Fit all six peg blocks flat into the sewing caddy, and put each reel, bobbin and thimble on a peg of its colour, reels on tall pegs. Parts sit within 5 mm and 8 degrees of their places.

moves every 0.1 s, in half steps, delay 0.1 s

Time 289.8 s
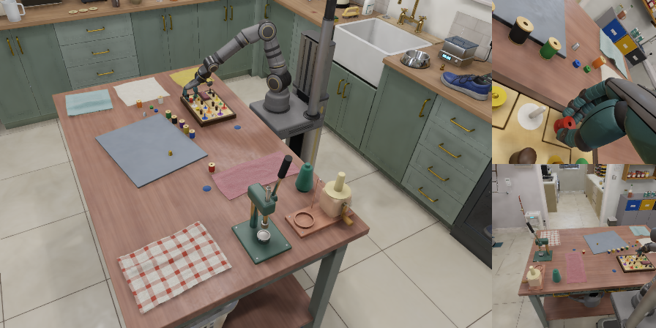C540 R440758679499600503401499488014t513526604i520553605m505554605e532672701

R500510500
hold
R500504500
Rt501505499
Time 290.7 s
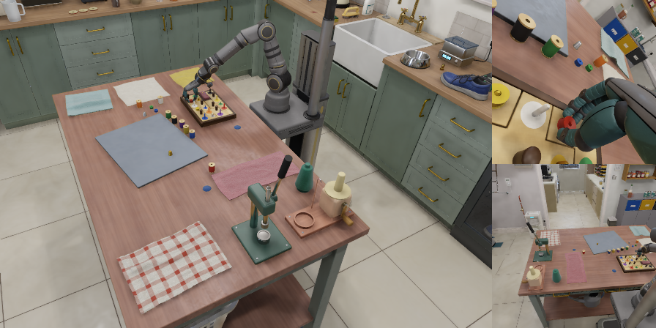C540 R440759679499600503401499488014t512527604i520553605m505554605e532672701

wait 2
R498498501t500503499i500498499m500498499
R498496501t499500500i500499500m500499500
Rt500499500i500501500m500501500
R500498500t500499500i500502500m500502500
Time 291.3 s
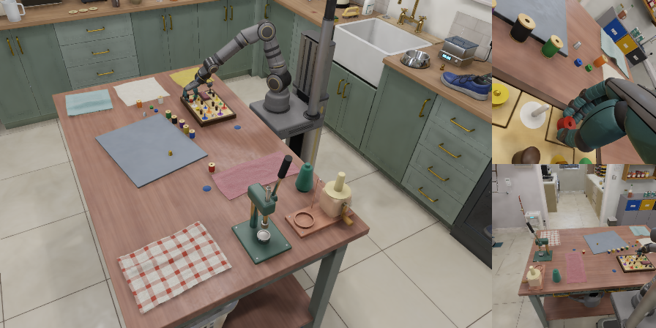C540 R440759679499600503401499488014t512526604i520553605m505554605e532672701

Rt500498500i500503500m500503500
R500498500t500497500i500503500m500503500
R500490500t500494500i500505500m500504500
R496480500t501495500
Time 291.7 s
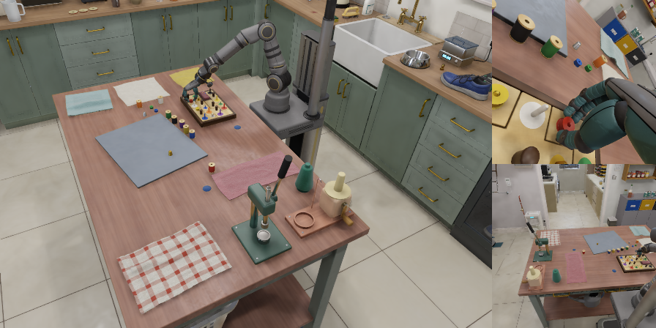C540 R440759679499600503401499488019t512524604i520556605m505557605e532672701

R478472494
R453468487
R424476478t500499500
R402488471497500499500
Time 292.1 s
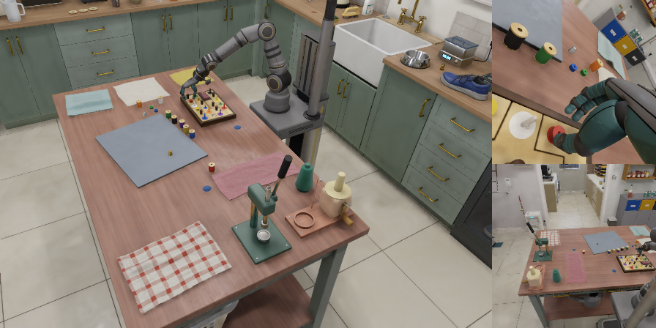C540 R437754678499600503401499488027t513519604i520560605m505560605e531673701

R387498467
R384502466
R384504466498500501500
R389506468498500501500
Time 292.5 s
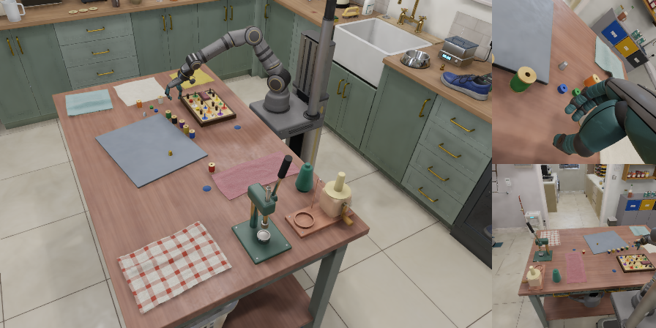C540 R418753672500600502401500488028t513519604i520560605m505560605e514682703

R402512471
R419520477
R448524485
R473526492
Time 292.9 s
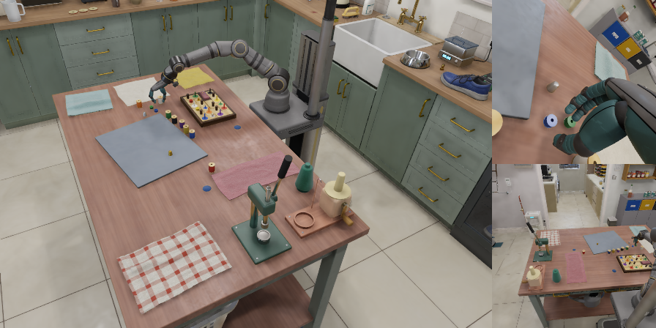C540 R400755667501600501401501488028t513519604i520560605m505560605e499698698

R490518498
hold
hold
hold
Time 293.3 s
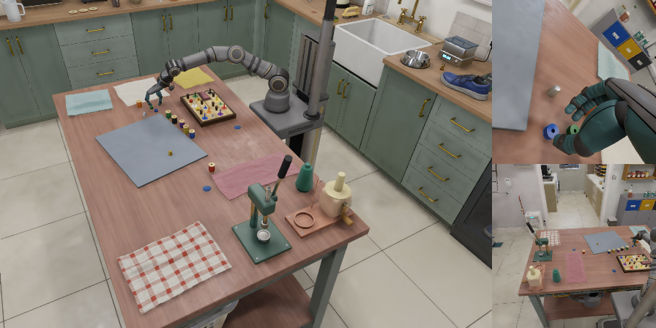C540 R396759666500600501401500488028t513519604i520560605m505560605e496702696

hold
R501506502
R503516501497500499500
R503528501
R500534500
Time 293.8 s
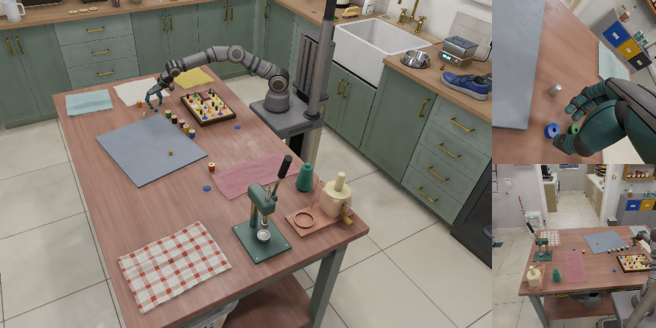C540 R396760666500600501401500488028t513519604i520560605m505560605e496702696

R500532500
R499524498e496510506
R500514500
hold
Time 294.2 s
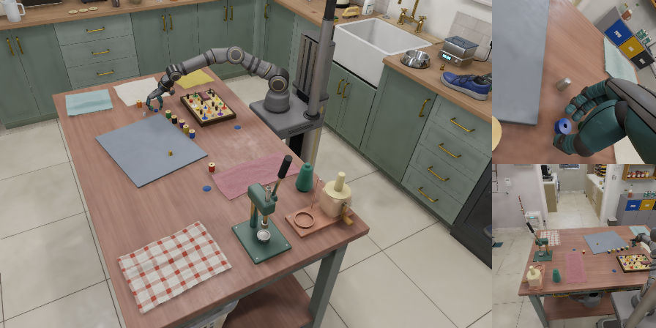C540 R396765666500600500401500488028t513519604i520560605m505560605e495704696

hold
hold
R500500500t500503500i500499500m500497500
R500504500t500505500i500496500m500495500
hold
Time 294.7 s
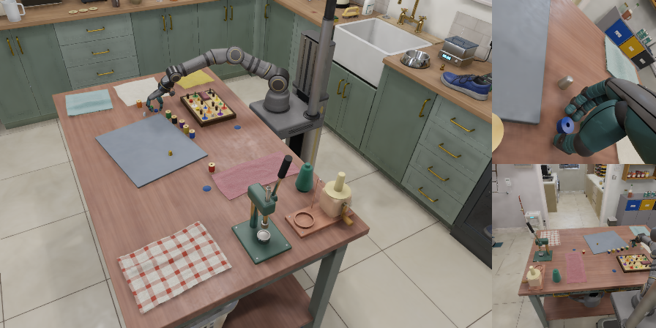C540 R396766666500600500401500488026t513520604i520559605m505559605e495704697

Rt500504500i500496500m500495500
Rt500503500i500496500
Rt500501500i500500501m500499500
Rt500506499i500498500m500497499
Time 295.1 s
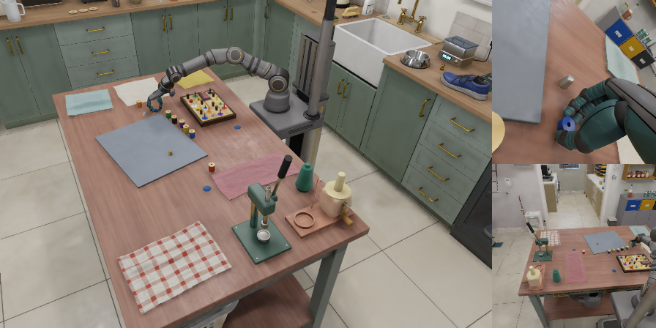C540 R396767666500600500401500488017t513524604i520554605m505554605e494704697

Rt500507498i500498499
Ri500497499m500496499
Rt500504499
hold
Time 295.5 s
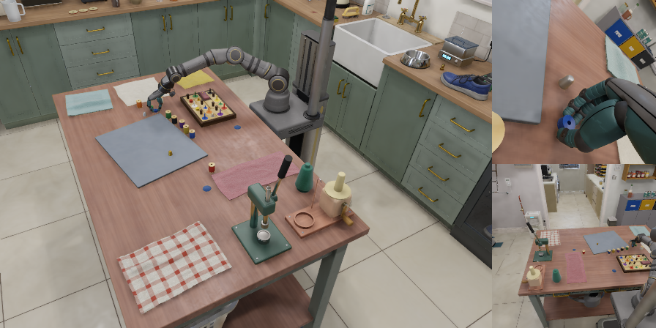C540 R396767666500600500401500488013t513527604i520554605m505553605e494704697

R500498500
R500488500
R500472500
R503446501500502500500t501505499m500497499
